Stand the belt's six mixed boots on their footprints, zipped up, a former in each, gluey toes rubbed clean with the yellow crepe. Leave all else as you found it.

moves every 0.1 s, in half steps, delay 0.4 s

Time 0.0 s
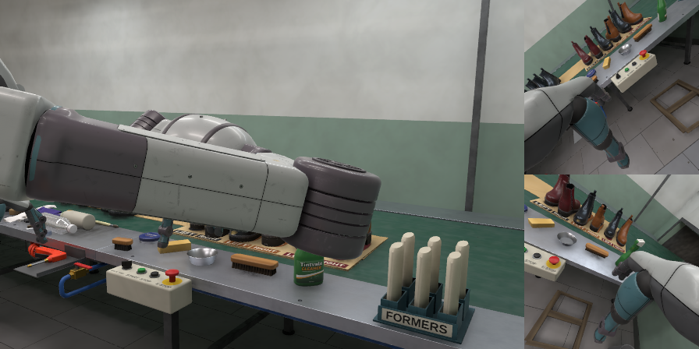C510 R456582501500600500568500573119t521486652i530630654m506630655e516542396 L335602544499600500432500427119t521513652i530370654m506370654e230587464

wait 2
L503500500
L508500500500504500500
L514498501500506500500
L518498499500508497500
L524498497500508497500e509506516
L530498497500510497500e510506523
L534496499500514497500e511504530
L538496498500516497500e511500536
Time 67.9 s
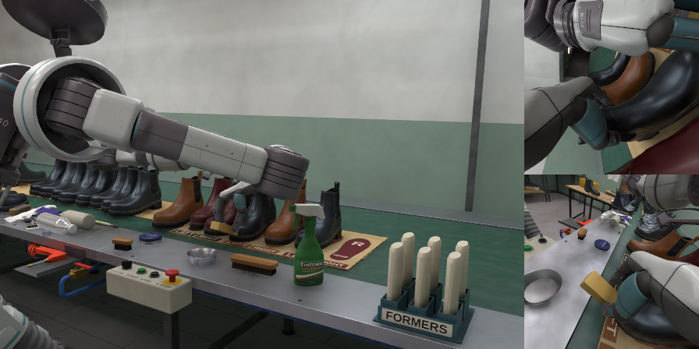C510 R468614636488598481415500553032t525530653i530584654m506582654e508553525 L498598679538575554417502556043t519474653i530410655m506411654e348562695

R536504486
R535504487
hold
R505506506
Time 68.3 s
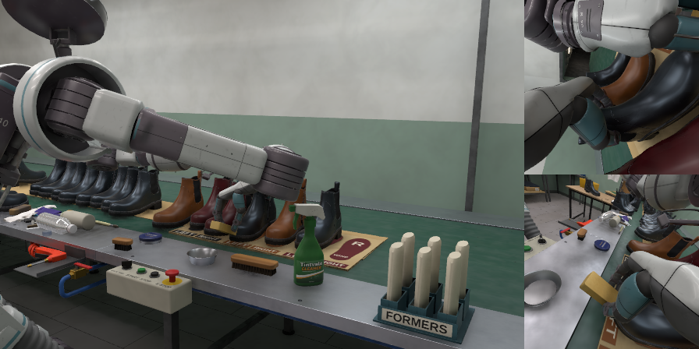C510 R470614635488598482415499553033t521531653i531584654m506584654e508553524 L498598679538575554417502556043t519474653i530410655m506411655e348562695

R489506515
R481504520
R475504523
R476504522
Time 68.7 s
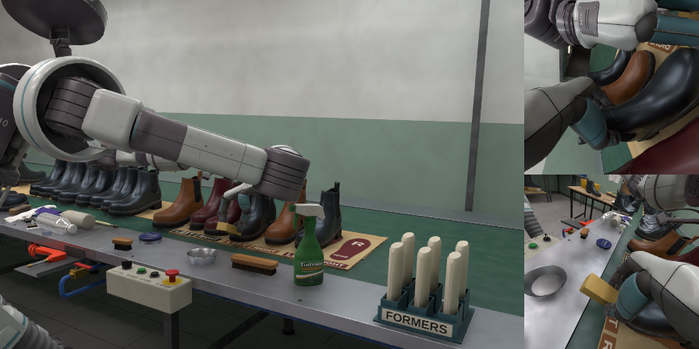C510 R473614633488598482415499552033t520531653i531584654m506585654e508553522 L498598679538575554417502556043t519474653i530410655m506411654e348562695

hold
R506504503
R520504492
R530504486
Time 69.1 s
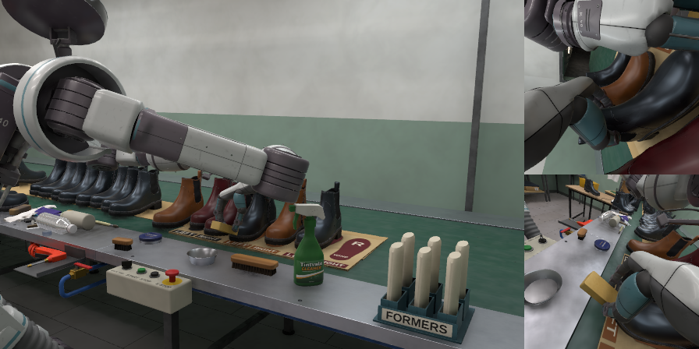C510 R468614636488598482415500553033t523530653i530584654m506582654e508553525 L498598679538575554417502556043t519474653i530410655m506411654e348562695

R536504486
R533504489
hold
R505504506
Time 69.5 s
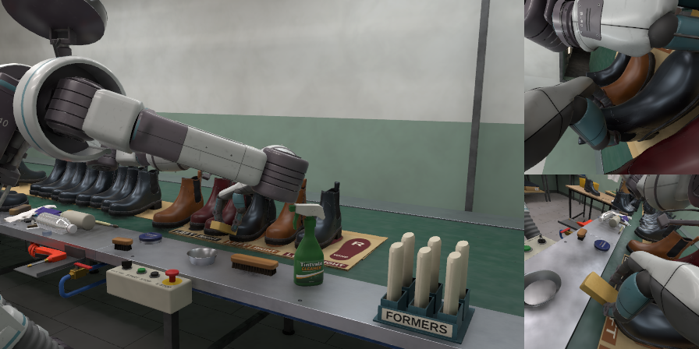C510 R470614635488598482415499553033t521530653i530584654m506584654e508554523 L498598679538575554417502556043t519474653i530410655m506411655e348562695

R497504511
R498504510
hold
hold
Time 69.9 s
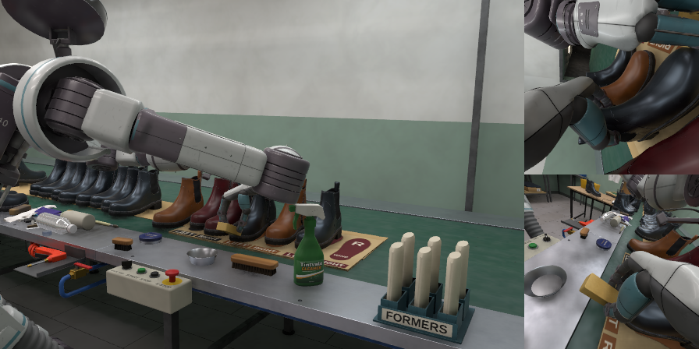C510 R473614633487598482415499552033t520530653i531583654m506585654e508553522 L498598679538575554417502556043t519474653i530410655m506411654e348562695

R491494487 L498522504t502483497i500512498m500506499
R475482469501502499500 L498516504t500501500i500501500m500501500
R447474459507514493500 L498510504i500499500m500499500
R420474462512526486500e508478425 L498500504500500503500
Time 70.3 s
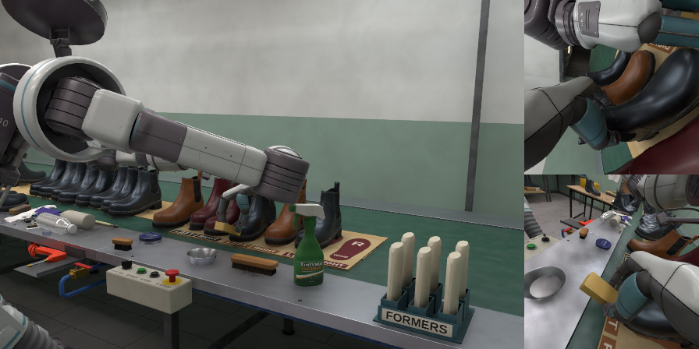C510 R472614633488598482415499553033t522530653i530583654m506583654e508554522 L498598679538575554417502556043t519474653i530410655m506411654e348562695

R399482473517536480500e506478432 L496478498t501500500i501500500m500499500
R392488485522542477500 L493460493i500500499
R393494489522542477500 L491446487t500505500i500496500m500495500
R398494492522538480500 L491436484t501507500i500493500m500492500
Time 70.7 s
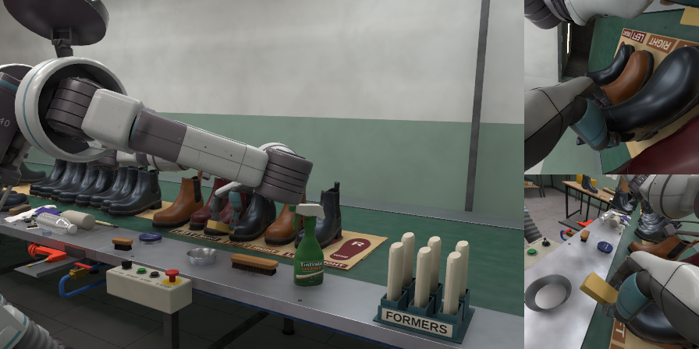C510 R462610627492599487420502561033t521530653i530583654m506583654e509551511 L498599680537576554417500556048t519476653i530408655m506409655e348562695

R408504494521536481500 L489430483t501510500i500490500m500490499e502464514
R417522495519534482500 L489430483t501510500i500489500m500490499
R432538497516526485500 L489436485t501507500i500493500m500493500
R462548500509514492500 L492450491497498500500
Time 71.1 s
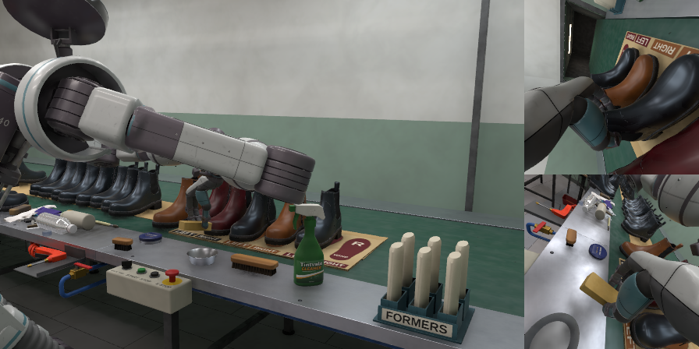C510 R442608625508600501442504581033t521530653i530583654m506583654e509551505 L496589678537576554417501556055t520480653i530404655m506404655e348558697

R489548499 L493470495
R501538499e492514494 L497488500
R500524500500500500500e496506496 L500498500500498500500
R500510500e499502499
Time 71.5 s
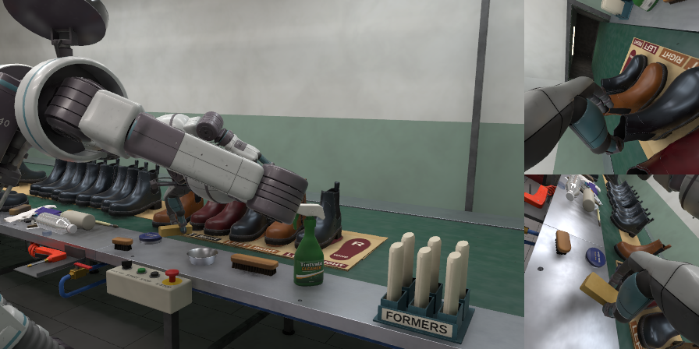C510 R429614626518598509459499591033t521530653i530583654m506583654e504564509 L494575674537576553417501556074t521489653i530394655m506395655e349552699

R499504499
L500500500
hold
hold
